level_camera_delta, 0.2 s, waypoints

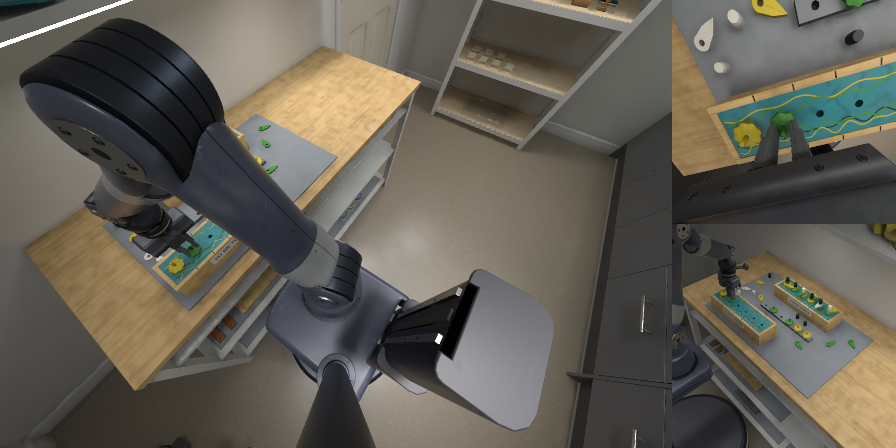R -399 568 232, 1 100 0, 57 0 82, 18. Base. Camera 674, 0 88 47, 100 0 0

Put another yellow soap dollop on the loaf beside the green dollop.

R500499500 B500500500
